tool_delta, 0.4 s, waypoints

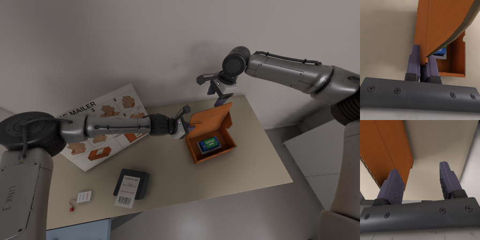R 158 416 354, -16 99 -5, -32 0 95, 60. L 50 516 255, 77 59 25, 31 0 -95, 6. Base. Head -9 60. Camera 679, 0 87 50, 100 0 0

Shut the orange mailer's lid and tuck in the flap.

R545491500500481500500 L500500500500500500494 B500500500
